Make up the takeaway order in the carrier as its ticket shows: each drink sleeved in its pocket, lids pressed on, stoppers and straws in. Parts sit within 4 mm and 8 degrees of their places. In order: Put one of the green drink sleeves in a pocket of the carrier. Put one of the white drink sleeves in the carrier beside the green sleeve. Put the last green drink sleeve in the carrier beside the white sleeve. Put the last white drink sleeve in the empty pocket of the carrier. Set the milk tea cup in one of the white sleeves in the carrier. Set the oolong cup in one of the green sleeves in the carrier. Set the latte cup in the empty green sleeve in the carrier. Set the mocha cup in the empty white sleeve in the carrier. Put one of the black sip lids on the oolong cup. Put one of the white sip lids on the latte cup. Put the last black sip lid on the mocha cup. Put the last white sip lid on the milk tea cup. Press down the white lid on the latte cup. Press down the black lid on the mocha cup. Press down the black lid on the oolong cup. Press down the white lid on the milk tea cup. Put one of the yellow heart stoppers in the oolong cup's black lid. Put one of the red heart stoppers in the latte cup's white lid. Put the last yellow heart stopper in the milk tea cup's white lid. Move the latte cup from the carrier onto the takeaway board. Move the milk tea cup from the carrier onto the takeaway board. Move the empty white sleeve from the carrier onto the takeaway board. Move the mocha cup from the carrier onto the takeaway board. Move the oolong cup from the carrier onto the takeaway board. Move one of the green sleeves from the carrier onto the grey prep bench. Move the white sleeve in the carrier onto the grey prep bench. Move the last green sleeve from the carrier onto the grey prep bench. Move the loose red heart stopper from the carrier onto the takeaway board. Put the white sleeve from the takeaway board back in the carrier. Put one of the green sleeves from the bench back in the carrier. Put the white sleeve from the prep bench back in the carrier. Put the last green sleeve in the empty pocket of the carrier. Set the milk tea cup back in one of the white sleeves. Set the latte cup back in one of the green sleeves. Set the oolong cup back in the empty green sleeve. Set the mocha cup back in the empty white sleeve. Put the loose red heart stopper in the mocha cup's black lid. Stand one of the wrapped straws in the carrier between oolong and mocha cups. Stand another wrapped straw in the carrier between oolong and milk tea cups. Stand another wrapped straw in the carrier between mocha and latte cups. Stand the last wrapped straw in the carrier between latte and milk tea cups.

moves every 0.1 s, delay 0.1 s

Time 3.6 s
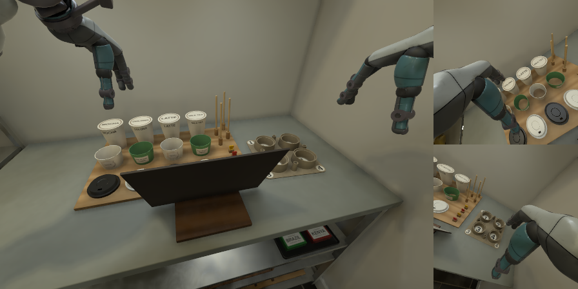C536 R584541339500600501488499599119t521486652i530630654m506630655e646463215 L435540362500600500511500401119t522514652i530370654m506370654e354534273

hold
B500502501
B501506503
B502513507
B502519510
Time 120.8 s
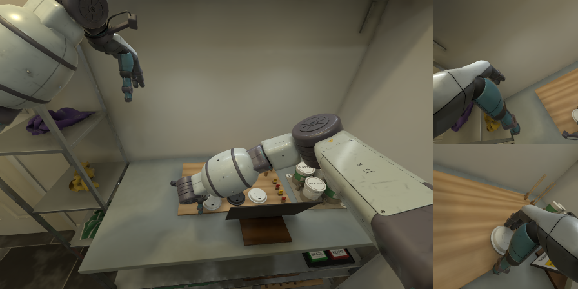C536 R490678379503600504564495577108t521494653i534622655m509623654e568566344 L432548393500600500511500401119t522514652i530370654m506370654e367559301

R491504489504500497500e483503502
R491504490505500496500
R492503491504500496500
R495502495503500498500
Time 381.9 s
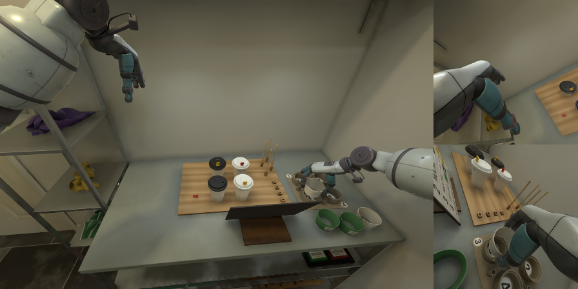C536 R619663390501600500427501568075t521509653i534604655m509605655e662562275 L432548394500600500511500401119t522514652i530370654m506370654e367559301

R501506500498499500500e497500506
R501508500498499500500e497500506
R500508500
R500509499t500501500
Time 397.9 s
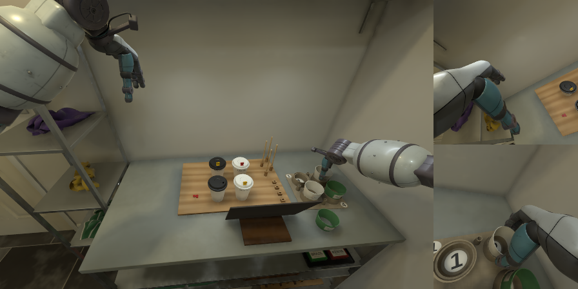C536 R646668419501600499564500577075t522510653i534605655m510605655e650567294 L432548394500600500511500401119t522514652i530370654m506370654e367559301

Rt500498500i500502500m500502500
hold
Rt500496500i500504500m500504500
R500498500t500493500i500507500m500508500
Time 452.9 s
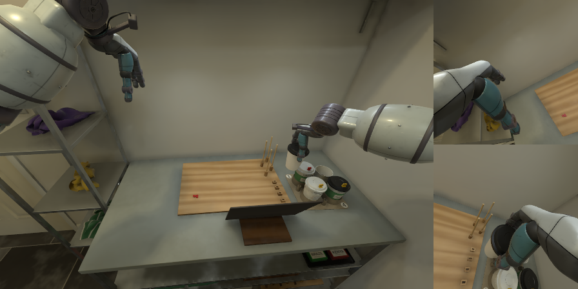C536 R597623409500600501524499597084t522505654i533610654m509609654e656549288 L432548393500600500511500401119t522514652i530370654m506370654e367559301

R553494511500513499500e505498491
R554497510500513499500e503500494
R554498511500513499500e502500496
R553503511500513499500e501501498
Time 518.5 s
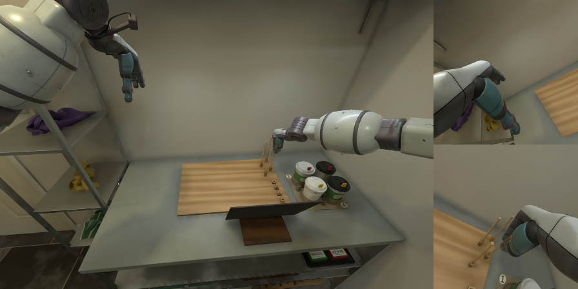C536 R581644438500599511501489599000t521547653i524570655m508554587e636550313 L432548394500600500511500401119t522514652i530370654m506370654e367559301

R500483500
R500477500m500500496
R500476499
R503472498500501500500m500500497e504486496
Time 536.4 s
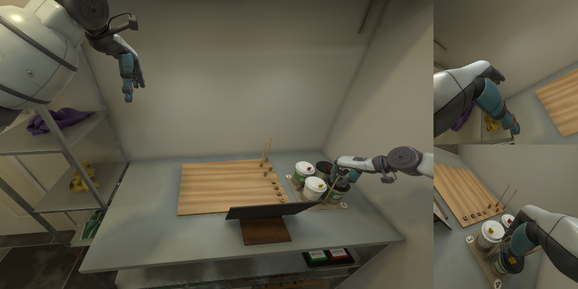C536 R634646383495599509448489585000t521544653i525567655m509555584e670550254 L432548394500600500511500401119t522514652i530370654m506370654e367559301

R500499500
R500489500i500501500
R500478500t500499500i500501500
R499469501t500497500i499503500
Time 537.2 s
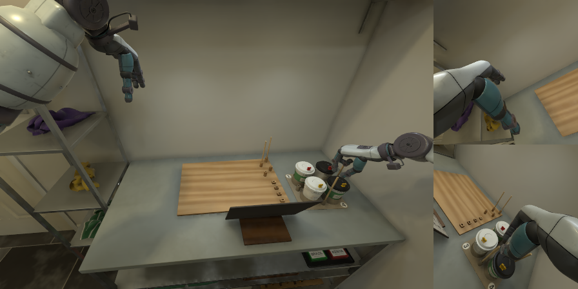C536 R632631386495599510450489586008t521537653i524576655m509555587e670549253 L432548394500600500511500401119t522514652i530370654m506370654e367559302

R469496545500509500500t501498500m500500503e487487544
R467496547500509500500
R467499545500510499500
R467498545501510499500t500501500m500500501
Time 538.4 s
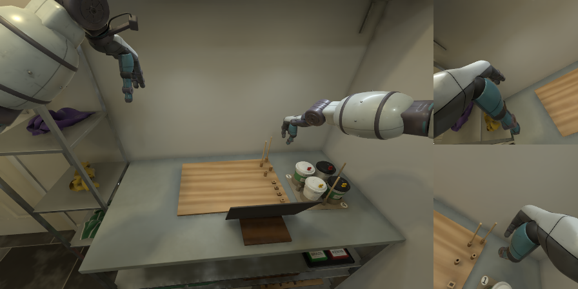C536 R590627443498600510490490599018t522532653i523585654m509554593e637539311 L432548394500600500511500401119t522514652i530370654m506370654e367559301

R476505535501507499500e462505530
R485512522501505499500
R493513511501503499500
R499509503
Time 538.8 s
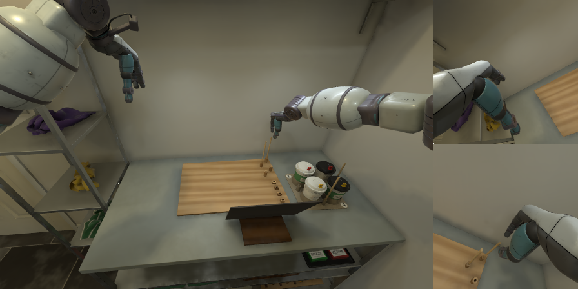C536 R580629457500600510500490600018t522532653i523585654m509554593e622541325 L432549394500600500511500401119t522514652i530370654m506370654e368559301

R500503500
hold
hold
hold
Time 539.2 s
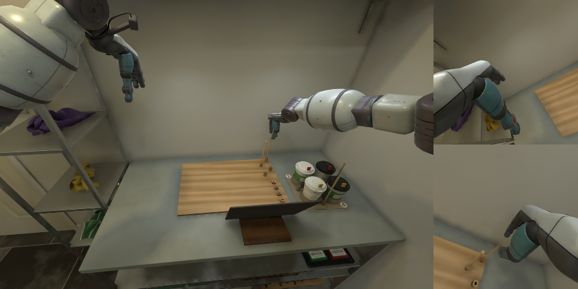C536 R579631459500599510502490599018t522532653i523585654m509554593e620542326 L432548394500600500511500401119t522514652i530370654m506370654e367559301

hold
hold
hold
R499508497500500501500t500501500
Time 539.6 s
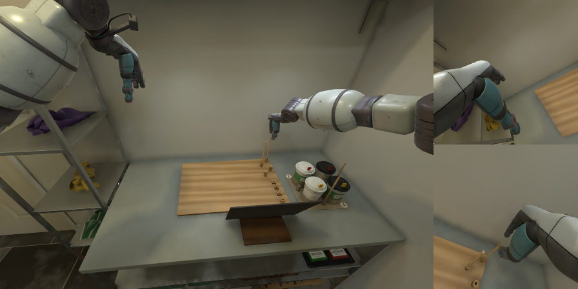C536 R579632458500599510501490599018t522532653i523585654m509554593e620542326 L432548394500600500511500401119t522514652i530370654m506370654e367559301

R497518495t500505500i501497500
R498525496
R499525500t500504500i501497500e495510504
R500519501t500504500i500497500
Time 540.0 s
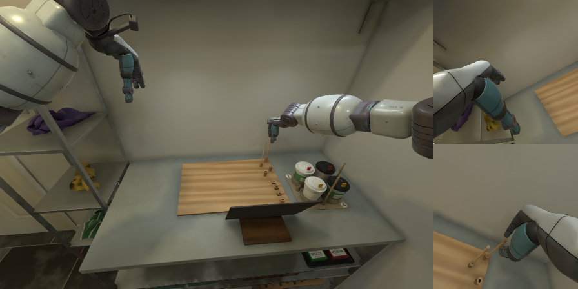C536 R579638457500599510501490599013t522535653i523583654m509554593e620546326 L432548394500600500511500401119t522514652i530370654m506370654e367559301

R500512500i500497500
R500504500500500500500t500503500i500497500
Rt500504500i500497500
Ri500497500
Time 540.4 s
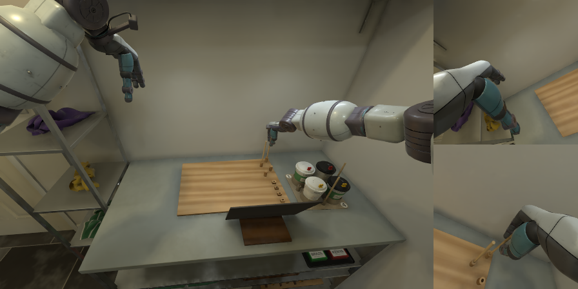C536 R578644457500599510501490599007t522539653i524580654m509554593e619548327 L432548394500600500511500401119t522514652i530370654m506370654e367559301

Rt499504500i500497500
Rt499504500i500497500
Ri500497500
Rt500504500i500497500
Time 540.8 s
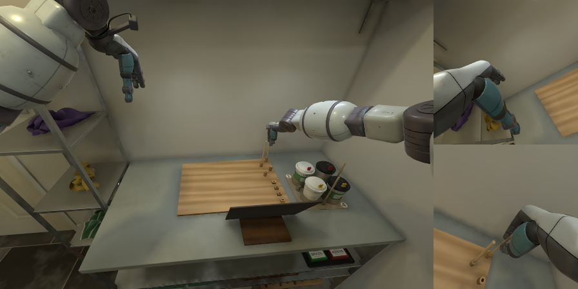C536 R578644457500599510501490599001t521544653i524576655m509554593e619548327 L432548394500600500511500401119t522514652i530370654m506370654e367559301

Rt500504500i500496500
Rt500504500
Rt500504500i500496500
R501499500t500502499i500498499
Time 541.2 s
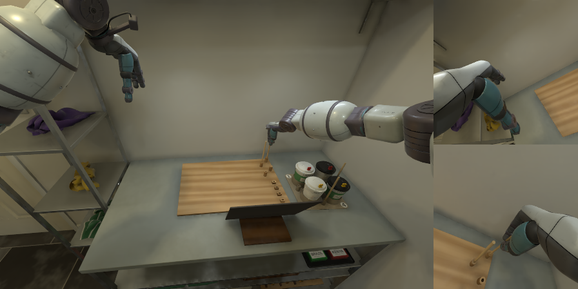C536 R578644457500599510501490599000t521547653i524573655m509554593e619548327 L432548394500600500511500401119t522514652i530370654m506370654e367559301

R501491500t501505498i501495498m500500497
R500482500t501506498i501495498m500499496
R500476500t501507498i501494498
R502475499m500500496e505486496
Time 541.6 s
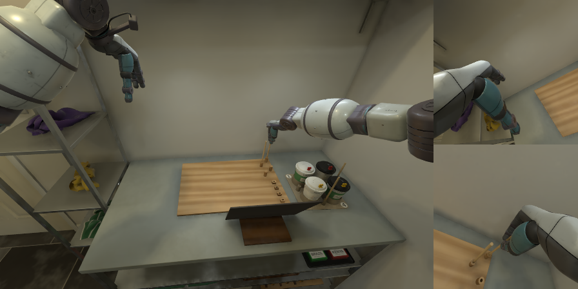C536 R579640457500599510501490599000t521548653i524572654m509554590e620546326 L432548394500600500511500401119t522514652i530370654m506370654e367559301

R509475494499497500500m500500496e512486491
R519474489500493500500i501494498m500500496e522488484
R533476482500489500500t501507498i501493498m500500496e532492475
R542478476500486500500t501508497i501492498m500500496e538497468
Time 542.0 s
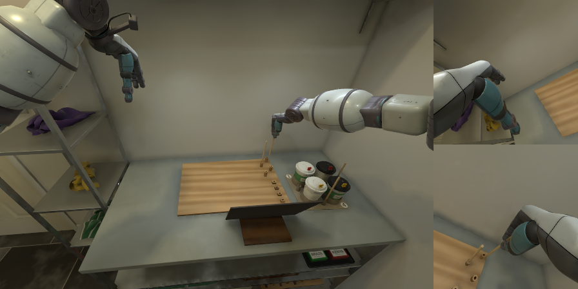C536 R583629454500599510497490599000t521549653i524571654m509554586e626540322 L432548394500600500511500401119t522514652i530370654m506370654e368559301

R547479473499484501500m500500496e538502465
R548479473499484501500m500500497
R547479474500484500500m500501497
R546481474499483500500
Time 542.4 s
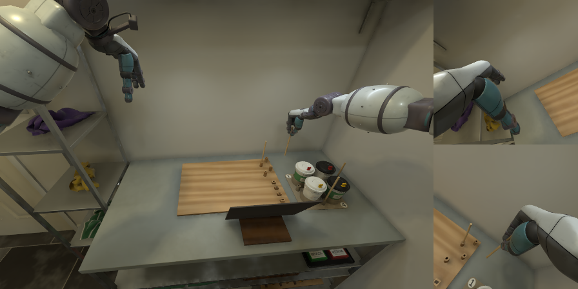C536 R602619444498599510475490596000t521549653i524571655m509554581e641541307 L432548394500600500511500401119t522514652i530370654m506370654e367559301

R546480474499483500500
R546481475499484500500e517505477
R542486477499486501500e512503483
R534492481499488501500
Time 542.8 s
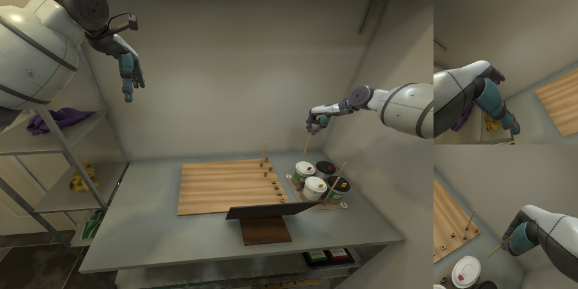C536 R622611433497600509452490587000t521549653i524571655m509555579e652544295 L432548394500600500511500401119t522514652i530370654m506370654e367559301

R522502488499492500500
R512508494499496500500
R505508498
R501502500
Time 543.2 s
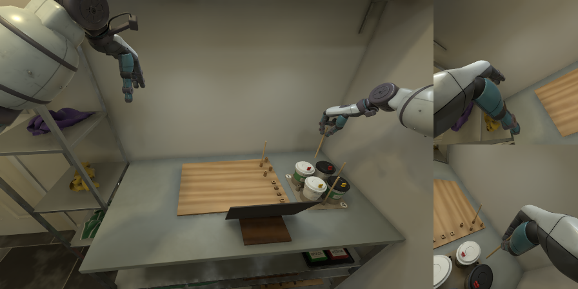C536 R632610427495600508441490580000t521549653i524571655m509555579e654546292 L432548394500600500511500401119t522514652i530370654m506370654e367559301

hold
hold
hold
hold
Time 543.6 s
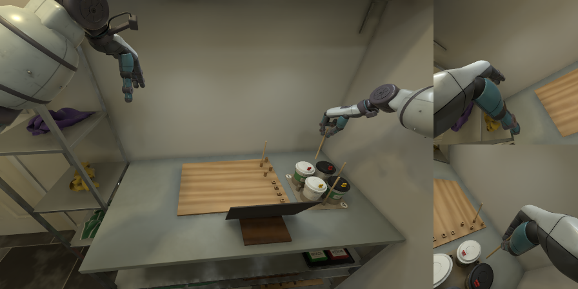C536 R632611426495600508441491580000t521549653i524571655m509555579e654547292 L432548394500600500511500401119t522514652i530370654m506370654e367559301

hold
hold
R500503500
R499507499
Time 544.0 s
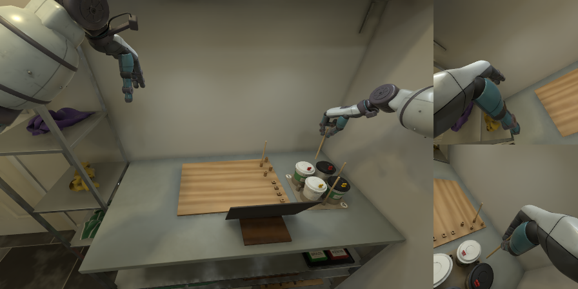C536 R632611426495600508441491580000t521549653i524571655m509555579e654547292 L432548394500600500511500401119t522514652i530370654m506370654e367559301

R499509499501500501500
R500508500
R500508500
R499508499500500501500
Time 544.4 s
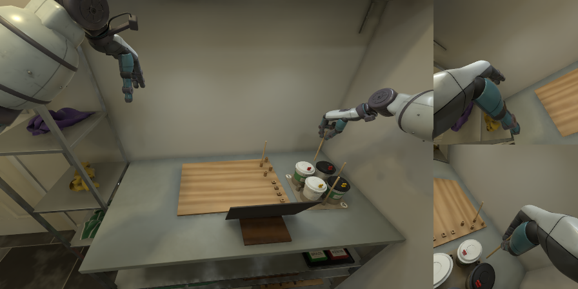C536 R632615426494599509441490580000t521549653i524571655m509555579e654548291 L432548394500600500511500401119t522514652i530370654m506370654e367559301

R499509499
R499508499
R499508500500500501500
R499510500
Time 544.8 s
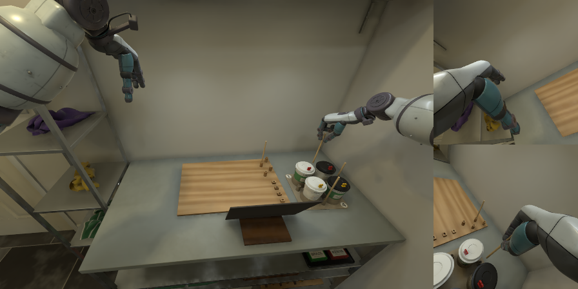C536 R632618426493599508441489580000t521549653i524571655m509555579e654550291 L432548394500600500511500401119t522514652i530370654m506370654e367559301

R500523500e498506503
R500535500e497509505
R500535500
R501526500t502508498m500501500
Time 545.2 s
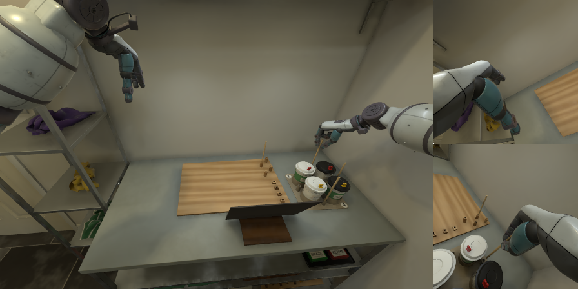C536 R631629426492599508442489580000t521549653i524571655m509555579e653552293 L432548393500600500511500401119t522514652i530370654m506370654e367559301

R501513500
hold
hold
R499500500
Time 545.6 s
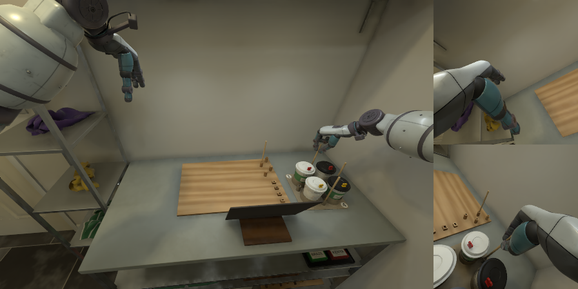C536 R632634426492599508442489580000t521549653i524571655m509556579e652555293 L432548393500600500511500401119t522514652i530370654m506370654e367559301

hold
hold
hold
R500500500
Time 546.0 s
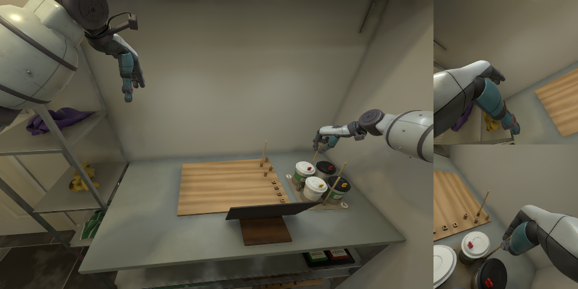C536 R631634426492599508442489580000t521549653i524571655m509556579e652555293 L432548393500600500511500401119t522514652i530370654m506370654e367559301

hold
hold
hold
R500502500
R501504499
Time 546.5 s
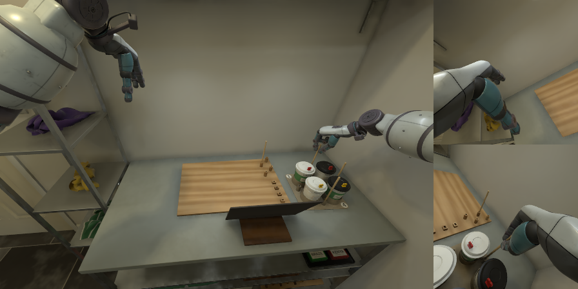C536 R631635426492599508442489580000t521549653i524571655m509556579e652555293 L432548393500600500511500401119t522514652i530370654m506370654e367559301

R501506499
R501507500
R500509500
R500511500
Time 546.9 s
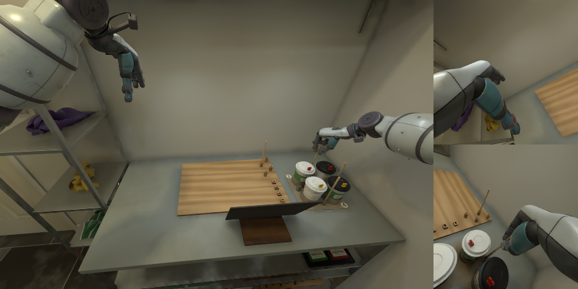C536 R632637426492599508442489580000t521549653i524571655m509556579e652556294 L432548393500600500511500401119t522514652i530370654m506370654e367559301

R500514500
R500515500
R500514500
R500510500
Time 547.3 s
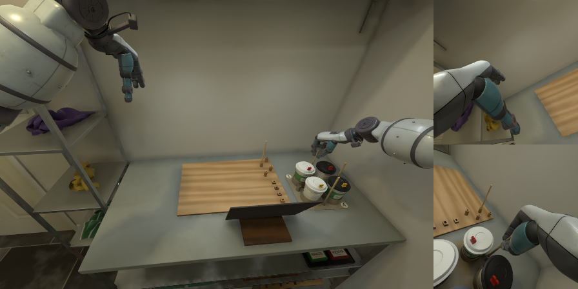C536 R632643425492599508441489580000t521549653i524571655m509556579e651559295 L432548393500600500511500401119t522514652i530370654m506370654e367559301

R500506500
hold
hold
hold
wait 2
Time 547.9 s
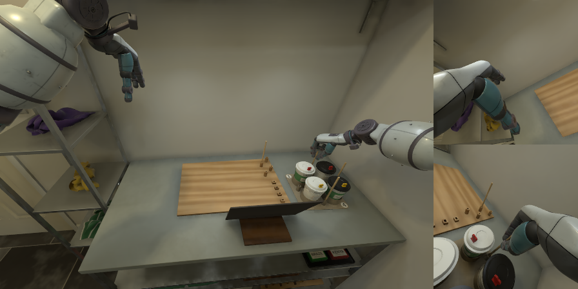C536 R632645426492599508442489580000t521549653i524571655m509556579e651560295 L432548393500600500511500401119t522514652i530370654m506370654e367559301

hold
R501499499
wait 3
R500501500t502506498i501494498
Rt500502499i500498499
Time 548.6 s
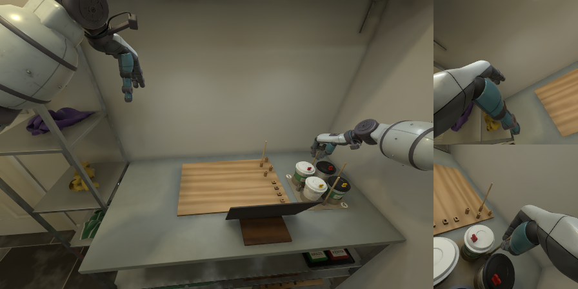C536 R632645425492599508442489580000t521549653i524571655m509556579e651560295 L432548393500600500511500401119t522514652i530370654m506370654e367559301

R500501500t500499500i500501500
R500499500
R500490500t500499500i500501500e501492500
R500479500t500499500i500501500
